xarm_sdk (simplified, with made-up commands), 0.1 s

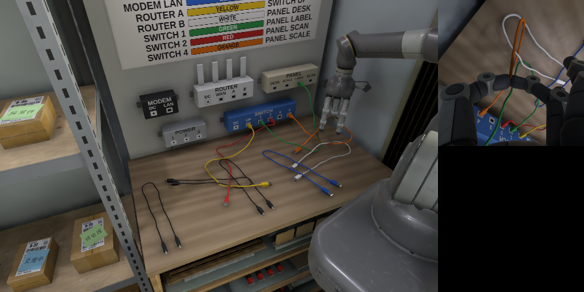R 536 -456 143, -2 5 -100, -53 85 5, 0, tips 0 -13 158, 30 94 176, 0 7 160, -30 95 176. Base. Camera 2 438 711, 68 -44 -59, -56 -82 -4
arm.set_servo_cartesian([535.7, -456.0, 143.2, 176.9, 0.6, -148.2])
arm.set_gripper_position(0)
arm.move_thumb(0.0, -12.6, 157.7)
arm.move_index(30.3, 94.4, 176.1)
arm.move_middle(0.0, 7.1, 159.8)
arm.move_ring(-30.3, 94.7, 176.2)
base.move(0.0, 0.0, 0.0)

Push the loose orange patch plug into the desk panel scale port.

arm.set_servo_cartesian([543.6, -438.8, 169.1, 176.7, 1.7, -147.0])
arm.move_thumb(0.0, -5.2, 153.3)
arm.move_index(30.3, 94.1, 176.2)
arm.move_middle(0.0, -4.6, 152.6)
arm.move_ring(-30.3, 94.8, 176.1)
